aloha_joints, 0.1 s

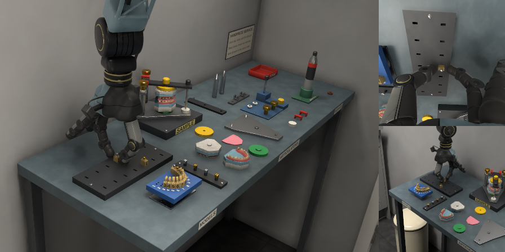R joints -53 87 -30 78 64 33 -26, 650 374 37, 0 -1 -100, 96 28 0, 22, tips 0 -24 175, 30 124 157, 0 21 178, -30 122 159. Torso joints 860. Camera -159 841 589, 68 -57 -45, -60 -79 9
[-0.917, 1.515, -0.517, 1.368, 1.125, 0.578, -0.457, 0.14, 0.000, -0.024, 0.175, 0.030, 0.124, 0.157, 0.000, 0.021, 0.178, -0.030, 0.122, 0.159, 0.860]

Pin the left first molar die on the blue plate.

[-0.917, 1.516, -0.517, 1.366, 1.124, 0.579, -0.455, 0.10, 0.000, -0.020, 0.175, 0.030, 0.124, 0.157, 0.000, 0.018, 0.178, -0.030, 0.125, 0.156, 0.860]
